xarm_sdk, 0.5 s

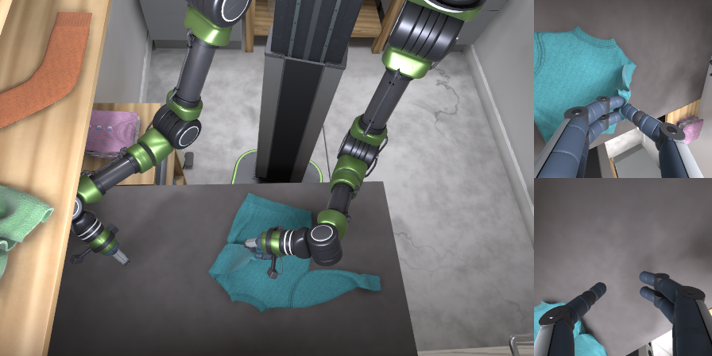R 563 -425 139, 6 10 -99, -51 -85 -12, 45, tips 0 -32 146, 12 31 147, -12 30 146. L 499 -43 211, 0 -39 -92, -1 -92 39, 0, tips 0 6 143, 12 -7 145, -12 -7 145. Base. Camera 734 -39 1186, -42 -1 -91, -17 98 7
right.set_servo_cartesian([563.1, -424.8, 139.1, -173.2, 0.0, -30.8])
right.set_gripper_position(304)
right.move_thumb(0.0, -31.7, 145.5)
right.move_index(11.5, 30.6, 146.7)
right.move_middle(-11.5, 30.5, 146.5)
left.set_servo_cartesian([499.4, -42.9, 211.1, 156.9, -0.3, -0.7])
left.set_gripper_position(0)
left.move_thumb(0.0, 6.4, 143.2)
left.move_index(11.5, -7.0, 145.5)
left.move_middle(-11.5, -6.9, 145.1)
base.move(0.0, 0.0, 0.0)

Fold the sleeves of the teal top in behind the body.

right.set_servo_cartesian([563.1, -424.9, 139.0, -173.2, 0.1, -30.8])
right.set_gripper_position(306)
right.move_thumb(0.0, -31.2, 145.5)
right.move_index(11.5, 30.4, 146.7)
right.move_middle(-11.5, 30.3, 146.5)
left.set_servo_cartesian([493.6, -4.3, 174.4, 161.8, -0.1, 2.0])
left.set_gripper_position(2)
left.move_thumb(0.0, 0.8, 140.8)
left.move_index(11.5, -2.8, 143.8)
left.move_middle(-11.5, -2.2, 143.2)
